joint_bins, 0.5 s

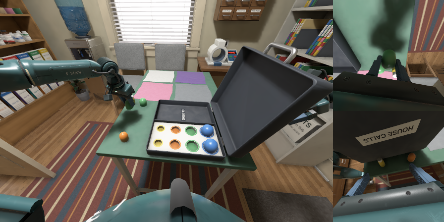R joints 76 68 -67 72 -47 93 -82, 479 -358 138, 1 77 -63, 100 -1 0, 110. L joints 107 46 -113 87 -83 66 -158, 569 252 73, 25 -9 -96, 31 95 0, 37. Torso joints 263. Base. Head 6 40. Camera 114 8 421, 76 7 -65, 10 -100 0

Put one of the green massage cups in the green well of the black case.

128 128 128 128 128 128 128 255 136 107 134 151 132 131 142 85 127 128 128 128 128 128
